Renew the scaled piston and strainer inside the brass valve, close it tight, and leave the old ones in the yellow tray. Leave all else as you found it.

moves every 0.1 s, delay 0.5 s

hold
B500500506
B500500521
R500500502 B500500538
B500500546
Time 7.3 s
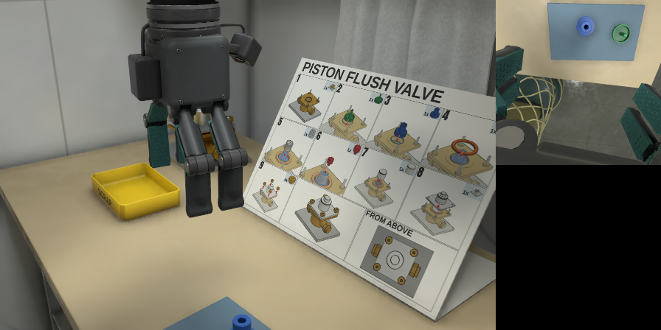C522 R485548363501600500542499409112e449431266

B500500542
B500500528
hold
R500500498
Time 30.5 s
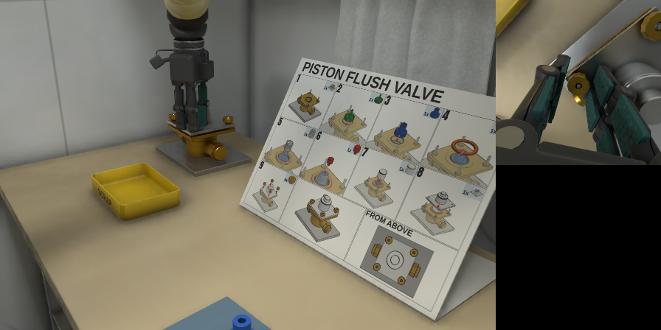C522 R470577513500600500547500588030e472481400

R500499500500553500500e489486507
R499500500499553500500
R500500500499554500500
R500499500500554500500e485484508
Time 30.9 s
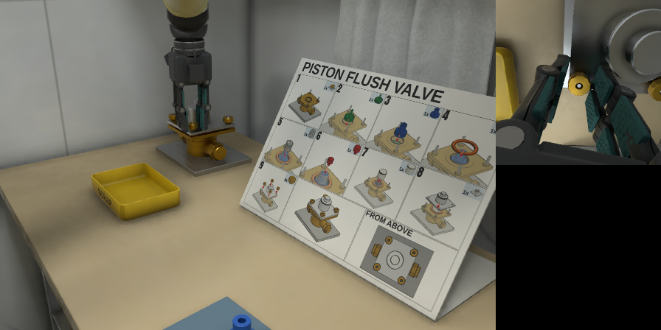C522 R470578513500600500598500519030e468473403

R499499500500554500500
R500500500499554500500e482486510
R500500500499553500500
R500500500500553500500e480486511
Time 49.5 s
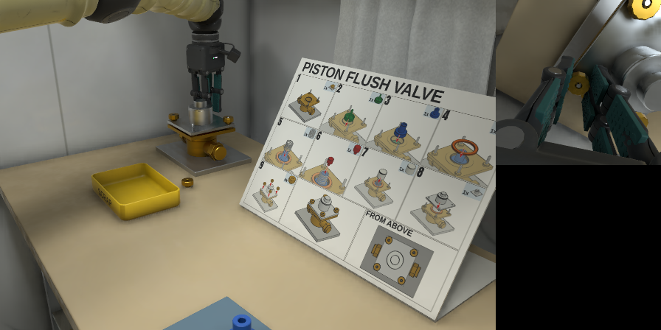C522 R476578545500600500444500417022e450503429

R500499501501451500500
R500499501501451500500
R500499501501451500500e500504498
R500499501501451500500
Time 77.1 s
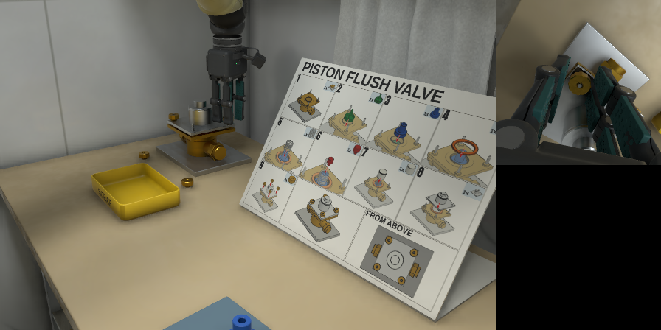C522 R489578526500600500440500420030e456480418

R500499501501447500500
R500499501501447500500e510510494
R500499501501448500500
R500499501501448500500e509510494
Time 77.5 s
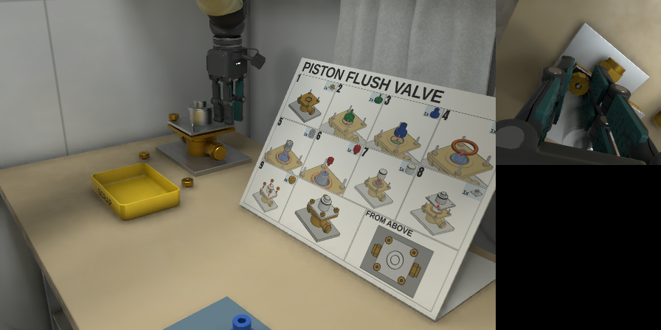C522 R489578526500600500446500416022e455480418

R500499501501448500500
R500499501501448500500e508509494
R500499501501447500500
R500499500501447501500e508510495
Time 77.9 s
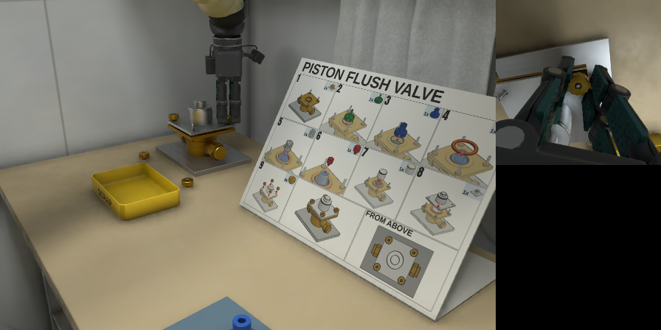C522 R489578526500600500521500402022e459484416

R500499500501448501500
R500499500501448500500e507510497
R500499501501448500500
R500499501501449500500
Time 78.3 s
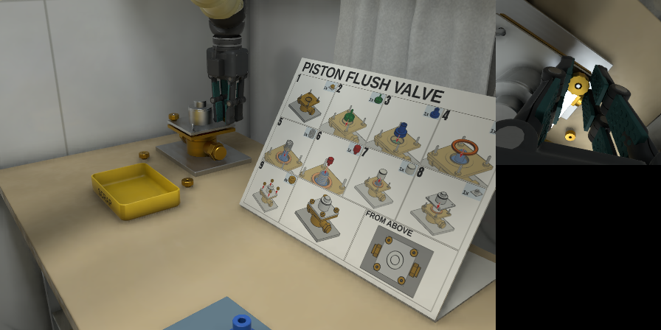C522 R489578526500600499585499447022e462488414

R500499501501449500500e505508497
R501499500501448500500
R501499500501448500500e505508497
R501499500501449500500
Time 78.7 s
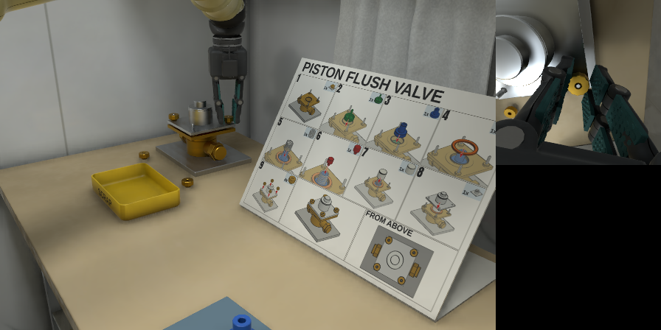C522 R489578526500600500597500524022e465492412

R501499501501449500500
R501499501501448500500e503507498
R501499501501448500500
R501499501501448500500e504509496
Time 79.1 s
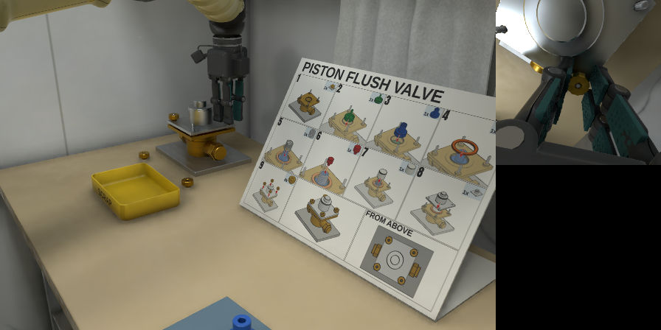C522 R489578526500600500551500586022e467495411

R501499501501452499500e505512497
R501499501501471500500
hold
R501499501501499500500
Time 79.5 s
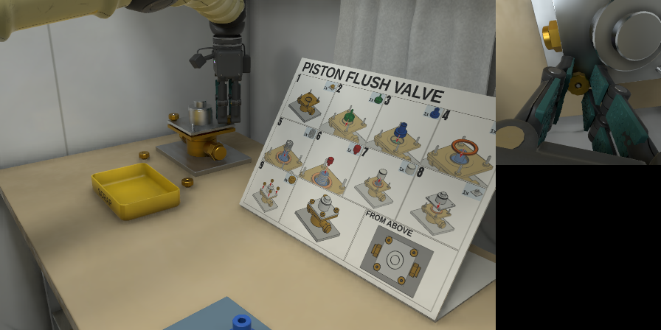C522 R489578526500600499465501594022e468499410

hold
R500500500500500500500
hold
hold
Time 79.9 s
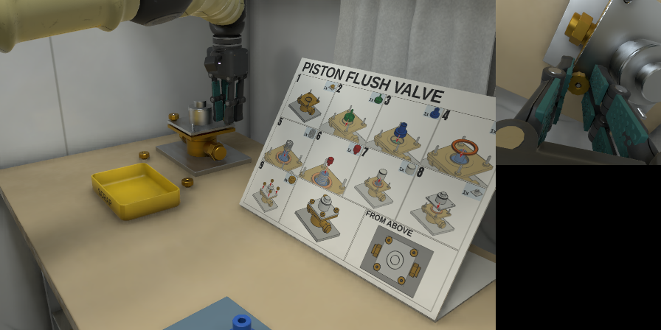C522 R489578526500600499427501568022e469502409

hold
R500500501500504500510
R501499501500510500508
R501499500500526500500
R500499500500543500500
R500500500500550500500
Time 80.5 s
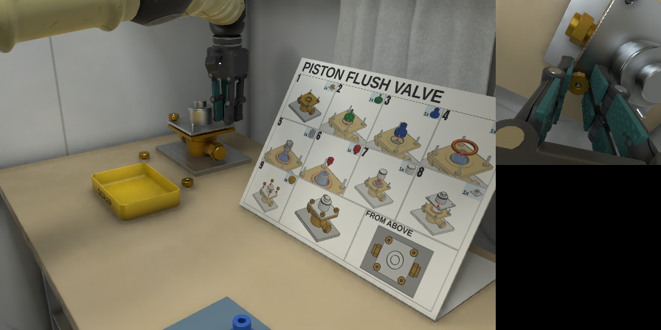C522 R489578526500600499426500568022e469502409

R500499500500551499500
R499499500499552500500e496492502
R499499500499551500500
R500500500500551500500e498494501
